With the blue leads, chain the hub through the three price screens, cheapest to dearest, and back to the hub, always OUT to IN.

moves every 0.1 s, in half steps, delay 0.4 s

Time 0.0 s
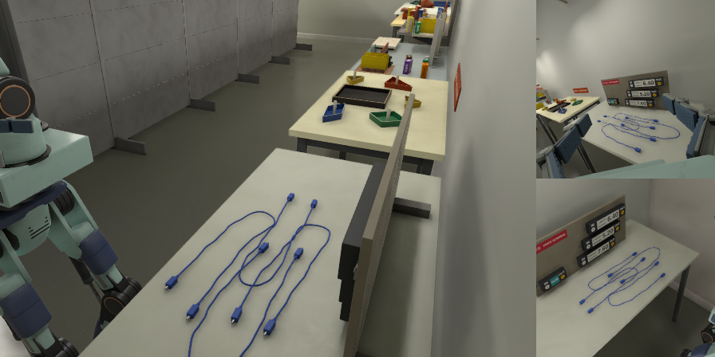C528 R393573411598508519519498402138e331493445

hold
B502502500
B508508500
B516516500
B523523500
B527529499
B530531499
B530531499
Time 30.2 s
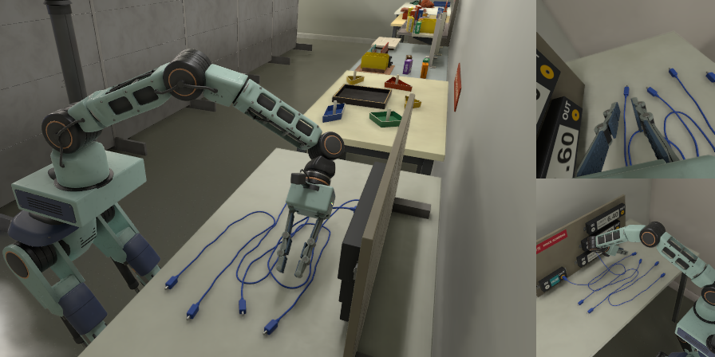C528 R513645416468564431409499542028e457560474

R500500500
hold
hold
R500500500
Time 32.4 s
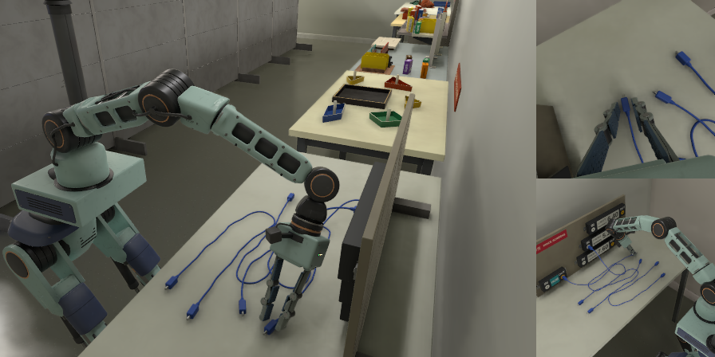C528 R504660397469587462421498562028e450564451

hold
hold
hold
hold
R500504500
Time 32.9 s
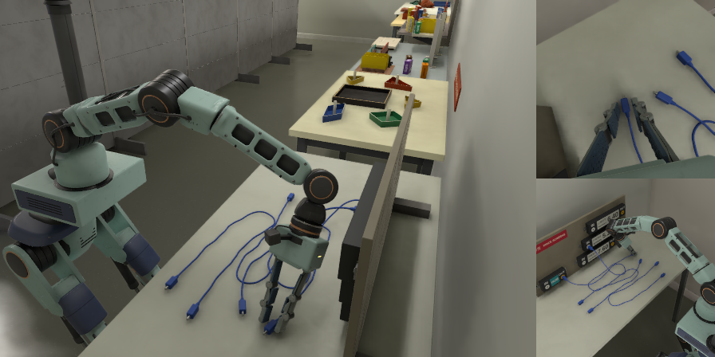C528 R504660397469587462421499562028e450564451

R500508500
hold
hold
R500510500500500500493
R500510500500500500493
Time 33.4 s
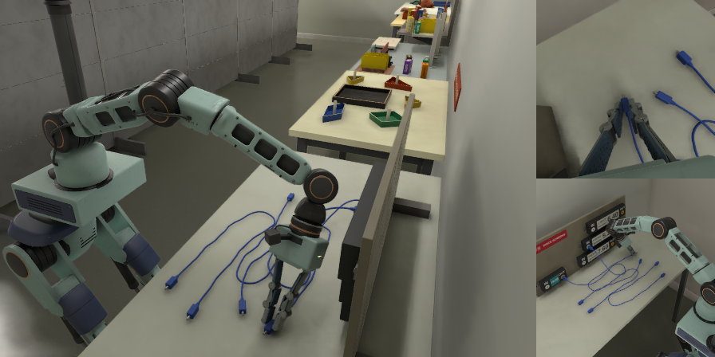C528 R504660397469587462421499562015e450564451

R500510500500500500493
hold
hold
hold
hold
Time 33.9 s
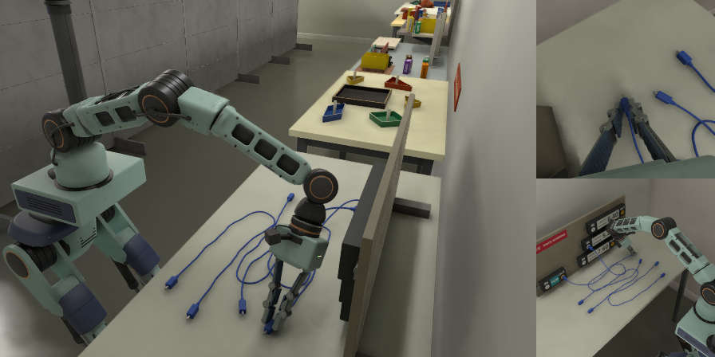C528 R504660397469587462421499562014e450564451

hold
R500492500500494500500
R500476500500484500500
R497460501500476500500
R497458503500470500500
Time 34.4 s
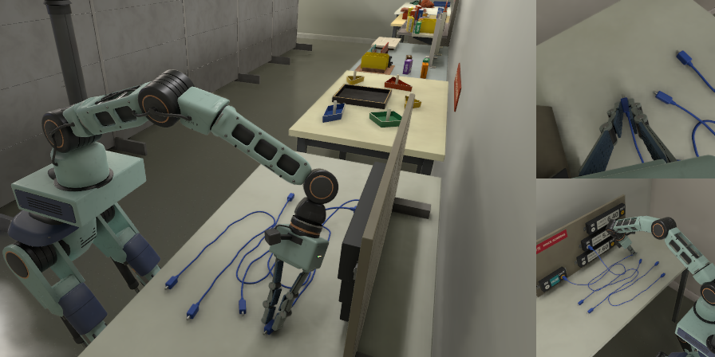C528 R504660397469587462421499562014e450564451

R497470503499468502500
R496486505499468502500
R495512502500470500500
R494530500500472500500
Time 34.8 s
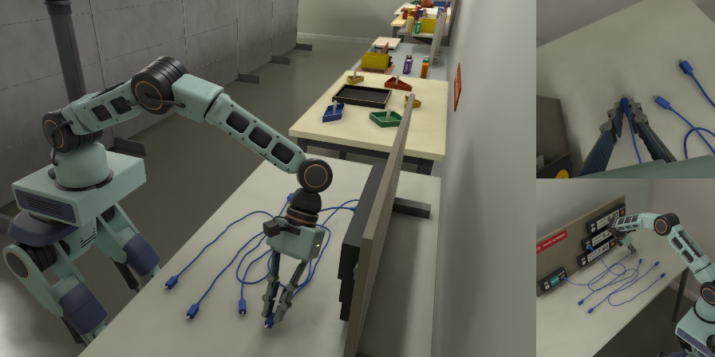C528 R504655397474587458414499551014e447558451

R494534498503478499500
R494528498503486499500
R497514501
R499506502
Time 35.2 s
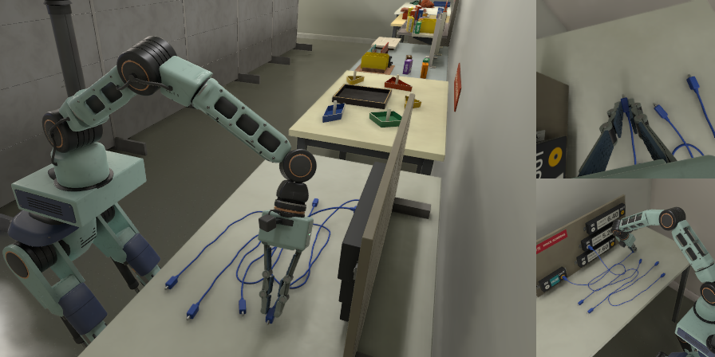C528 R503654397484587453404498529014e441549452

R500500500
hold
hold
hold
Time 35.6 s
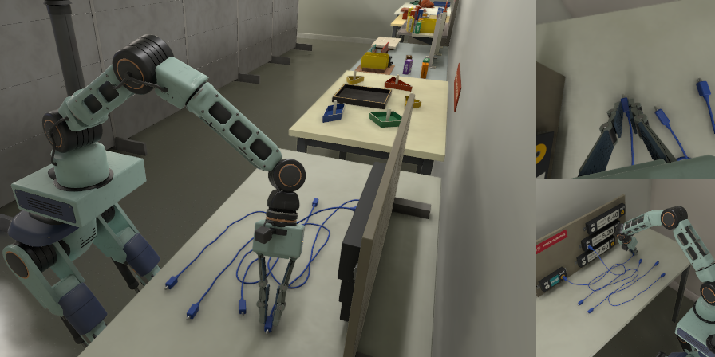C528 R502659397489587452402499520014e440548451

R500506500
R500510500500500500514
R500508500
hold
R500500500
hold
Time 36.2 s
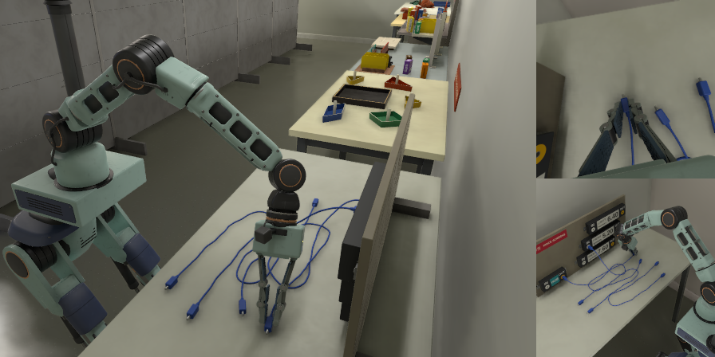C528 R502659397489587453402498520014e440548451

R500490500493500502500
R500480504484500503500
R503474520474500505500
R504476534467500507500
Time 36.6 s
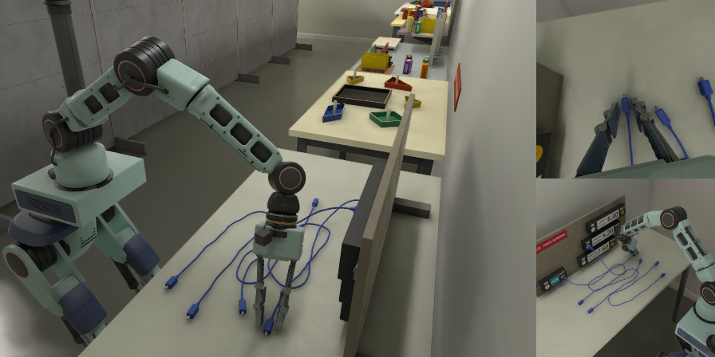C528 R502660397489587452402498520028e440548451

R508480546465500508500
R508486546466500506500
R505492532474500505500
R503496520484500503500
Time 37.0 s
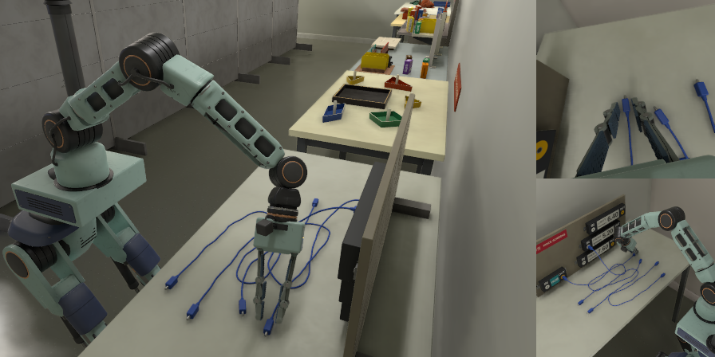C528 R502657399487582444402499520028e443547457

R503498510493500502500
R500500504
R500502500500500500500
hold
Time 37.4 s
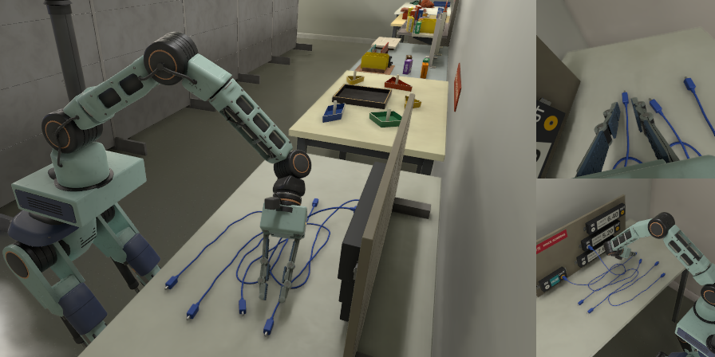C528 R504653408484565426402499520028e450549470

R500500500
hold
hold
R500504489500502500500
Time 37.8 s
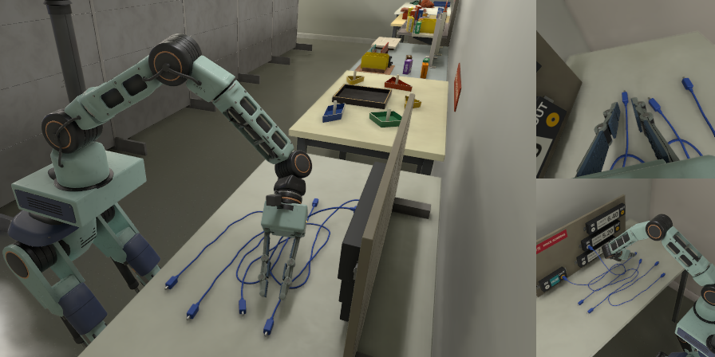C528 R504653409484563424402499520028e451550472

R498508478498506499500
R494514466497510501500
R493518461497512501500
R494522464
R497526473500502500500
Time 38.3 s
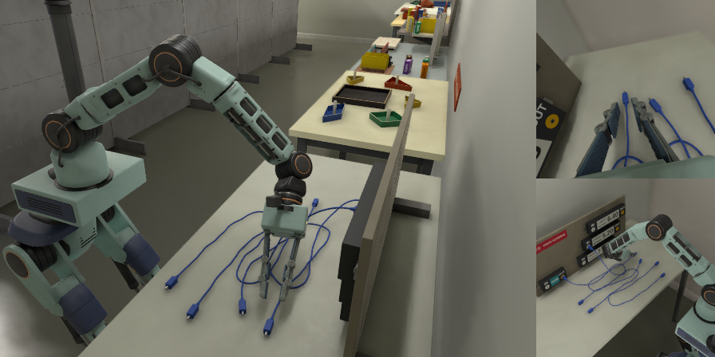C528 R504653407483562424402499521028e451550472

R497522486
R498514493
R499506497
hold
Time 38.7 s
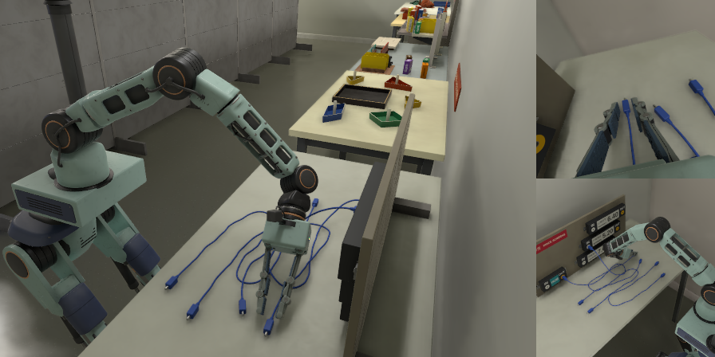C528 R503658400478561424404499527028e453556468

hold
R500500500500500500486
hold
hold
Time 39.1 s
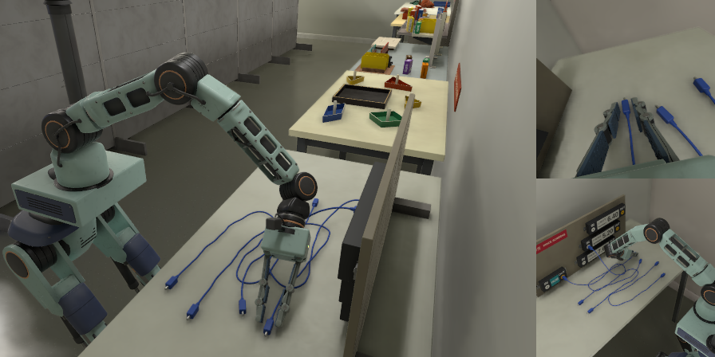C528 R502660398478561424404499527028e454558467

hold
hold
R500504500
R500508500
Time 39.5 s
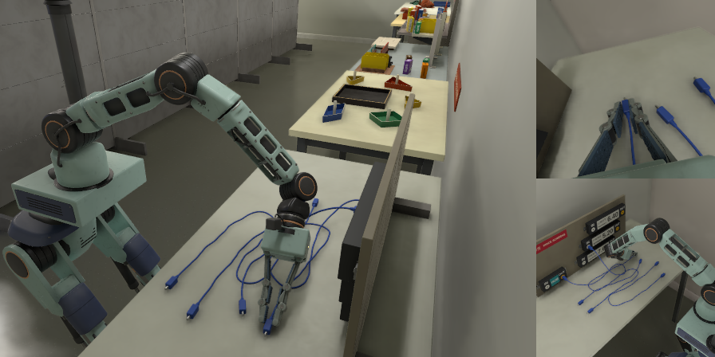C528 R502660398478561424404499527015e454558467

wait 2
R500510500500500500493
R500510500500500500493
R500510500503500499493
hold
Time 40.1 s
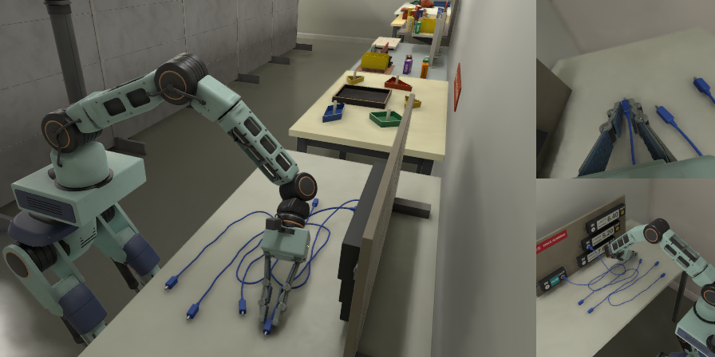C528 R502660398478561424404499527015e454559467

hold
hold
hold
hold
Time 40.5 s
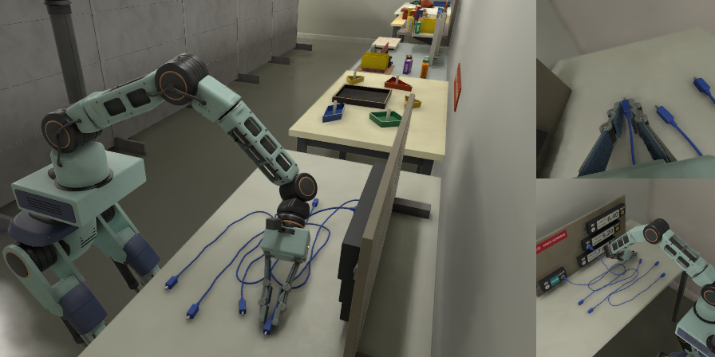C528 R502660398478561424404499528014e454559467

R502488501503494499500
R506466500504488500500
R504448500507478498500
R504448500507468498500
R502452501507464498500
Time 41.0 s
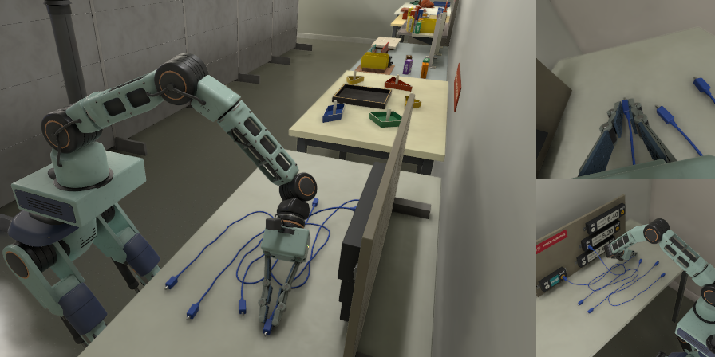C528 R502660398478561424404499527014e454559467

R504456501508464501500
R504460500510464502500
R504460500511464500500
R505462498510464502500
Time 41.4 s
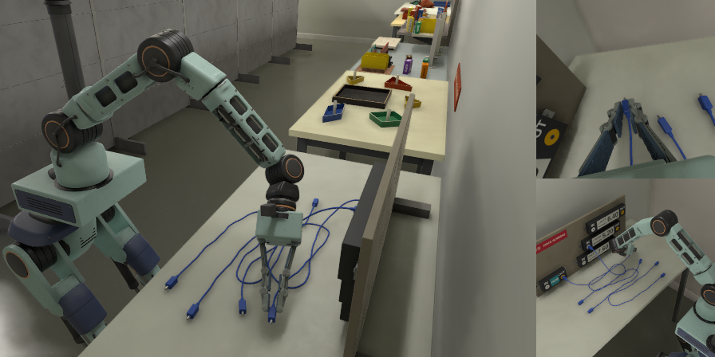C528 R503650398494565424400500508014e447546467

R507464498510464502500
R507466498508464501500
R508464497506464502500
R510466497504464501500
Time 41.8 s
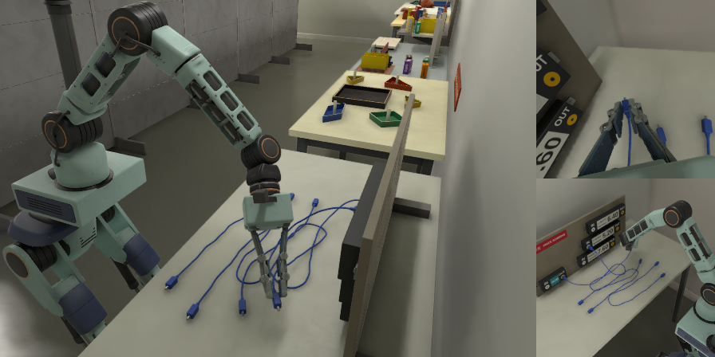C528 R504641398513570430402499480014e435533466

R510466497502462501500
R510466497500462500500
R511468498499464497500
R517470496496464494500
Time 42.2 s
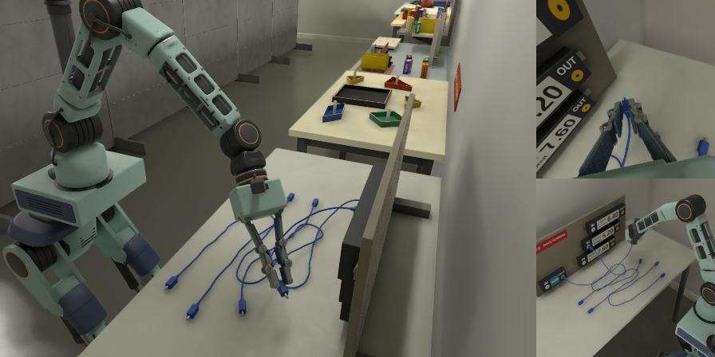C528 R506634398530574440411499454014e423526464

R517470494494464493500
R522476491492462493500
R530482488493464491500
R536492484495466490500e516512491
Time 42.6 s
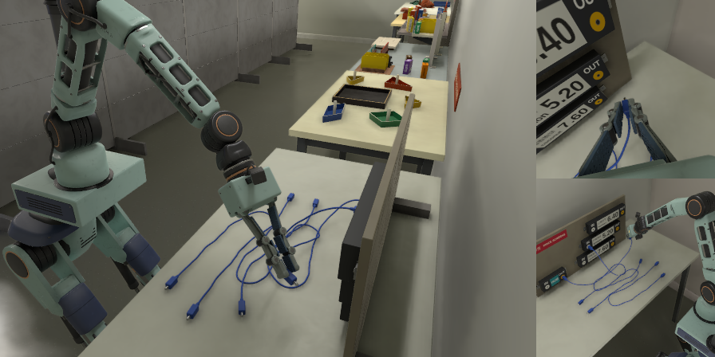C528 R508627398546574451427500432014e414521462

R539498481495470490500e530518494
R535502486495478490500
R528502483495488492500
R515500489498496495500
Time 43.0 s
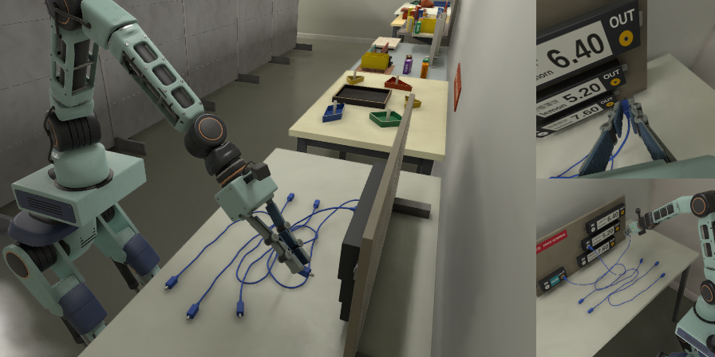C528 R514622395562568462448499414014e410521459

hold
hold
R500500500
hold
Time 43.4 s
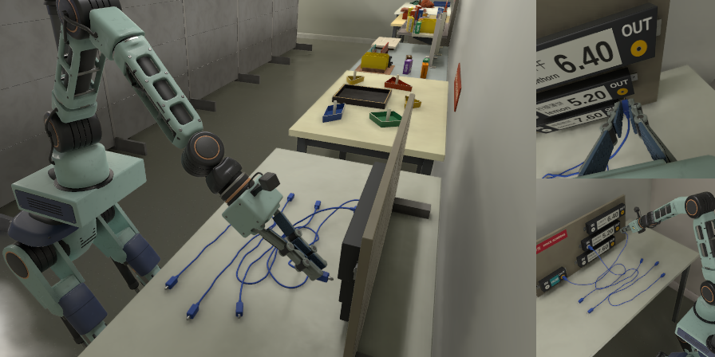C528 R521623392571563470461500408014e416525457

hold
hold
R506500500
R513500499
R514500497498500499500
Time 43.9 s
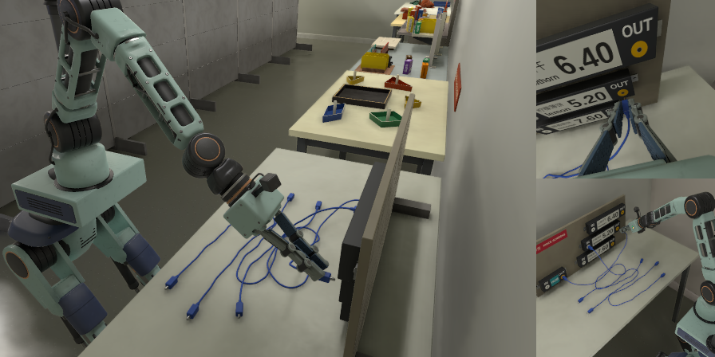C528 R521623392571563470461500408014e416525456

R512500496
R512500496
R513500494
R514498492
R518498492
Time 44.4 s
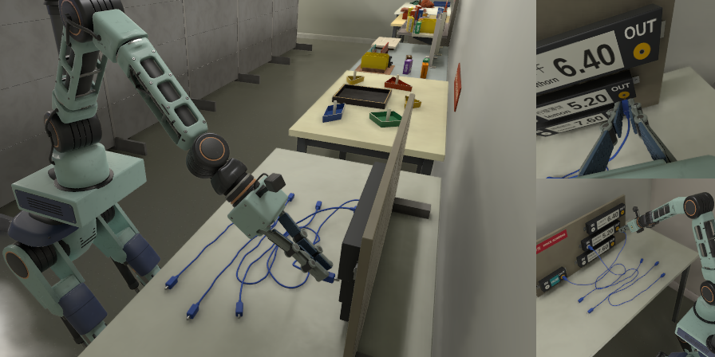C528 R523623392571563469461499408014e417526456

R522500491
R522502491
R522502491
R525502490
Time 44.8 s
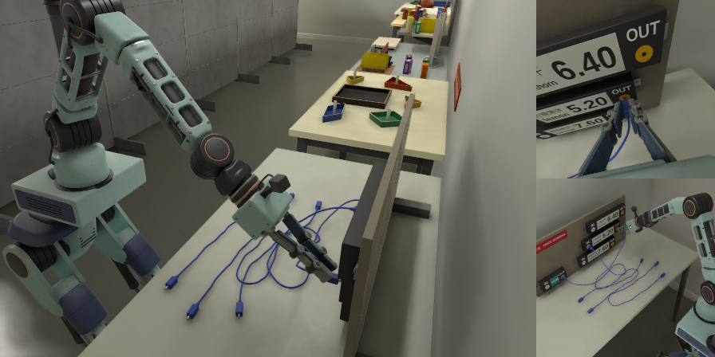C528 R525623391571563469461499408014e418527455

R525502490501500498500
hold
hold
hold
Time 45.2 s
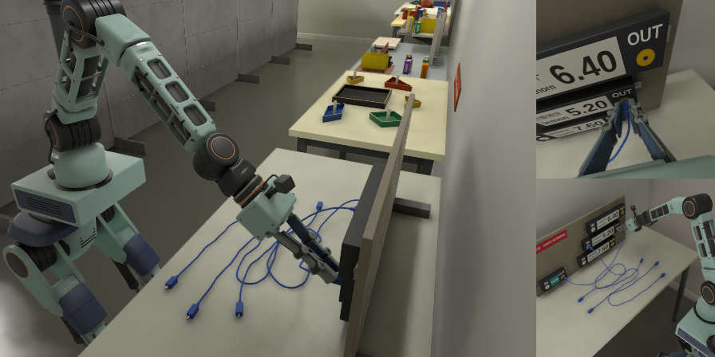C528 R526623390571563469461499408014e419528454

R519502494
R512502496
R504502500
R497500501
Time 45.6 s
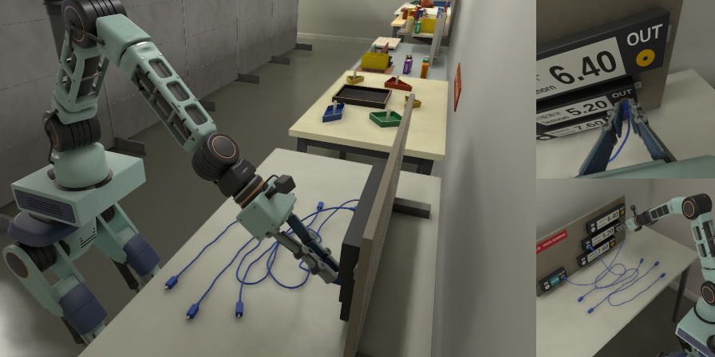C528 R526623390571564470462500408014e420528454

R497500501
R497500501
hold
hold
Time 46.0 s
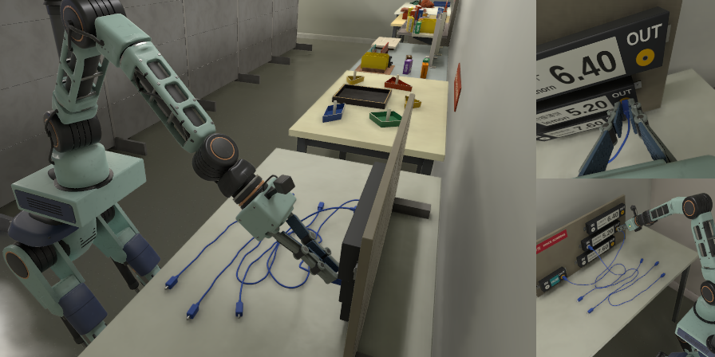C528 R526623390571563470461500408014e419528454

hold
R500500500500500500514
hold
hold
